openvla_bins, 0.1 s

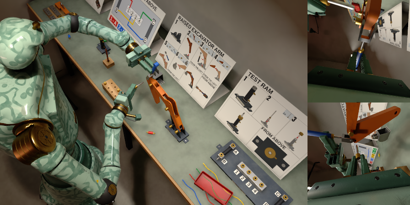R -94 -68 1327, 38 -75 54, 7 60 79, 13. L -8 -146 1262, 63 68 -37, 77 -53 34, 14. Base. Camera 1267, 0 -54 -84

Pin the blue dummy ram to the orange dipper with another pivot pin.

129 127 128 127 127 128 0 127 129 131 128 128 127 0 128 128 128
